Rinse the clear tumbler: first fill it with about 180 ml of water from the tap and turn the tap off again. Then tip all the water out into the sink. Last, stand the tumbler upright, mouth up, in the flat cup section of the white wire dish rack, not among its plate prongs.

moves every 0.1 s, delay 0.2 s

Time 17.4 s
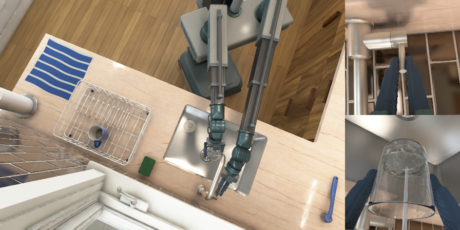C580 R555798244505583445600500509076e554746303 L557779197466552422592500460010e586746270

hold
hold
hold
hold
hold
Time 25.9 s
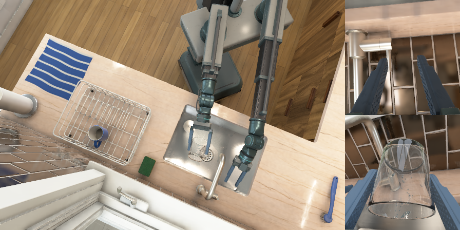C580 R530757248483517403408534522076e545746333 L572777210465549420592500460044e600746284

R501476502e500480500 L500476502e500480500
R501471502e500477500 L500472501e501477500
R501467501e500477500 L500467501e501477501
R501468501e500477500 L501468501e501477501
R500471501e500477500 L501471502e501477501
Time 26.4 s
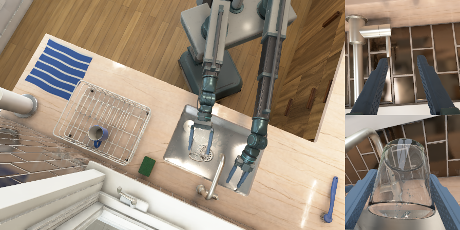C580 R530747248483516403408534522076e545738333 L572767210465548420592500460044e600738284

R500472502e499477500 L501472501e501477500
R500472502e500477500 L500472501e500477500
R501473502e500477500 L501473502e500477500
R501472502e500477500 L501472502e501477500
R501472502e500477500 L501472502e501477500
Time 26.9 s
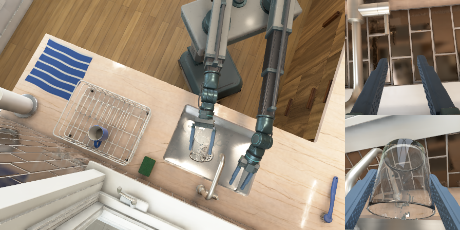C580 R529734248483515403408534521076e545725334 L572754210465547419592500460044e600725284

R501472501e500477500 L500472501e500477500
R501472501e500477500 L500472501e500477500
R501472502e500477500 L500472502e500477500
R500471502e500477500 L501471502e501477501
R500472502e499477500 L501472502e501477500
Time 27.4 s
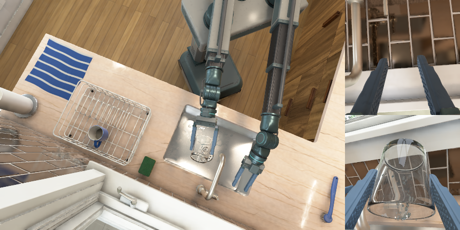C580 R530721248483515403408534521076e545713333 L572741210465547419592500460044e600713284

R501475502e499477499 L501475501e500477499
R501480502e500478499 L501480501e500478497
R501486501e500486499 L500486502e500486498
L500493502
hold
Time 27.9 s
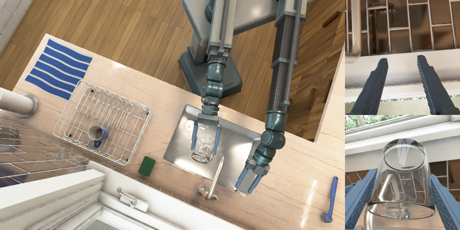C580 R530710248483517403408534522076e545700334 L572730210465549420592500460044e600700284

hold
hold
R500499503500500499500
R497506503503501494500
R492515503506503488500
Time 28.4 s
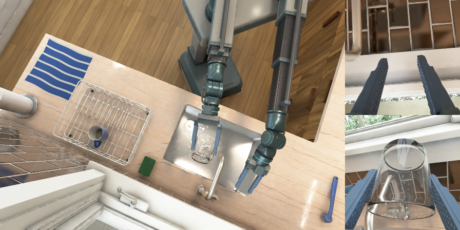C580 R530710248483517403408534522076e545699333 L572730210465549420592500460044e600699284

R485530503511508477500
R479543503516512468500
R474548504518517463500
R471547506518521462500
R466537506514525462500
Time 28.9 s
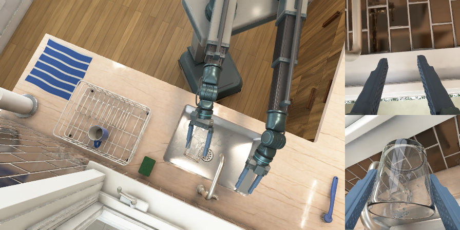C580 R524722249482537409425556537076e540699330 L572730210465549420592500460044e600699284

R461526506508529463500
R455517505503532464500
R451511504500534466500
R449508503498536467500
R449507504497537468500
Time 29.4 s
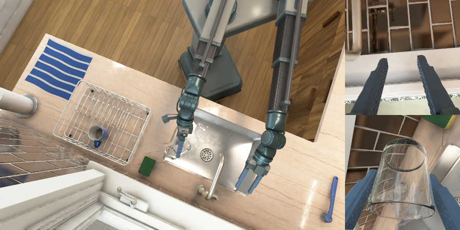C580 R502742251482567428507574567076e525699319 L572730210465549420592500460044e600699284

R450506504497538468500
R450506504497538469500
R450506503496539470500
R450506504496540471500
R450506504496540472500
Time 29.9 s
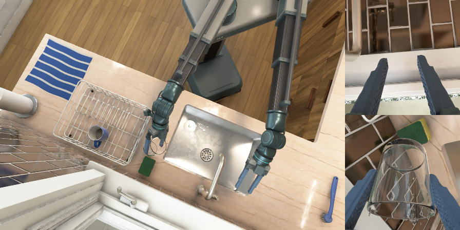C580 R475747252479575438581549532076e504699313 L572730210465549420592500460044e600699284

R450505504496539473500
R449504503496534478500
R447502503497528483500
R447500503499519490500
R450498503499511496500
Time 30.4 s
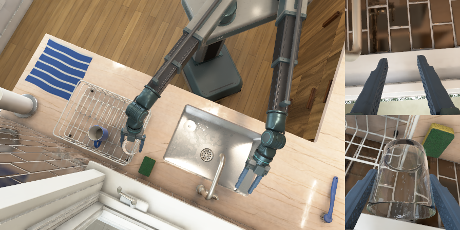C580 R449751253477582447595506469076e481699306 L572730210465549420592500460044e600699284

R462497503500505500500
R475496502500502500500
R488496502500501500500
hold
hold
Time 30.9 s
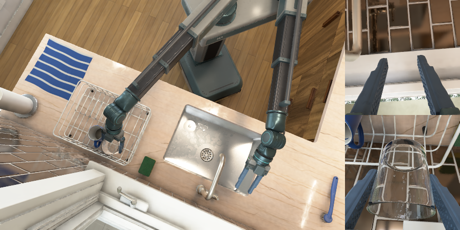C580 R428751253475583450589499454076e462699303 L572730210465549420592500460044e600699284

hold
hold
hold
hold
hold
